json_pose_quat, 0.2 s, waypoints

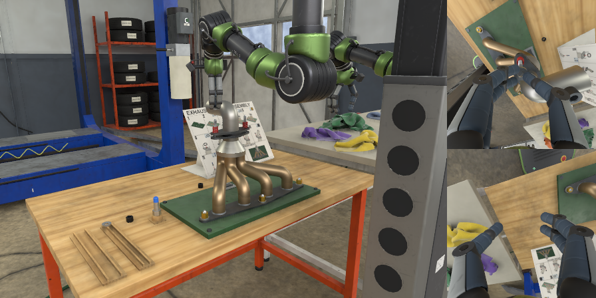R 290 -299 282, 0 0 -100, 18 98 0, 62, tips 0 -40 145, 12 39 146, -12 39 147. L 443 182 329, 2 -2 -100, 87 -50 3, 6, tips 0 11 146, 12 -12 148, -12 -13 147. Base. Camera -403 813 453, 76 -60 -25, -62 -78 -1
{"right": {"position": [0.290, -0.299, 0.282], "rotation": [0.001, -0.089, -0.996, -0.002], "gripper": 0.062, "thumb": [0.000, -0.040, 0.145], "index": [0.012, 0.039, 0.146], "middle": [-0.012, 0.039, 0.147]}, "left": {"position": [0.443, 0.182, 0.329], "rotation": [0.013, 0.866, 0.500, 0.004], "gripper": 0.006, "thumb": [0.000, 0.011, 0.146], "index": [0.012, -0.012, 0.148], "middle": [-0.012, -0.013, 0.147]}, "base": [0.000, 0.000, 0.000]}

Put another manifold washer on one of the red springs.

{"right": {"position": [0.290, -0.300, 0.282], "index": [0.012, 0.039, 0.147]}, "left": {"position": [0.443, 0.181, 0.307], "rotation": [0.011, 0.866, 0.500, 0.010], "gripper": 0.000, "thumb": [0.000, 0.001, 0.142], "index": [0.012, -0.002, 0.144], "middle": [-0.012, -0.006, 0.145]}}
